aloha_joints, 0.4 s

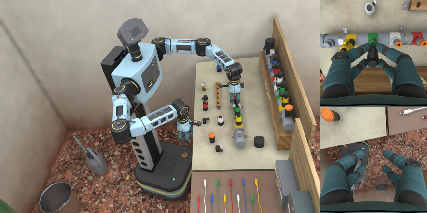R joints 100 68 -101 121 -88 86 -43, 406 -254 215, 0 0 -100, 12 -99 0, 35, tips 18 -25 131, 19 26 131, -19 25 131, -19 -25 131. L joints 84 19 -85 63 -96 91 150, 575 102 193, -1 1 -100, -26 96 1, 7, tips 19 11 130, 19 -13 130, -19 -18 131, -19 15 131. Torso joints 732. Base. Camera 902 -1130 1380, -42 61 -67, 89 40 -20
[1.474, 0.324, -1.487, 1.108, -1.676, 1.584, 2.619, 0.06, 0.019, 0.011, 0.130, 0.019, -0.013, 0.130, -0.019, -0.018, 0.131, -0.019, 0.015, 0.131, 1.742, 1.180, -1.768, 2.120, -1.537, 1.503, -0.756, 0.31, 0.018, -0.025, 0.131, 0.019, 0.026, 0.131, -0.019, 0.025, 0.131, -0.019, -0.025, 0.131, 0.732, 0.000, 0.000, 0.000]

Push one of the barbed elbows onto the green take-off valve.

[1.467, 0.323, -1.489, 1.113, -1.688, 1.566, 2.667, 0.00, 0.018, -0.004, 0.124, 0.019, 0.011, 0.118, -0.019, 0.009, 0.118, -0.019, -0.012, 0.117, 1.742, 1.180, -1.768, 2.119, -1.536, 1.503, -0.757, 0.31, 0.018, -0.026, 0.131, 0.019, 0.026, 0.131, -0.019, 0.025, 0.131, -0.019, -0.025, 0.131, 0.732, 0.000, 0.000, 0.000]
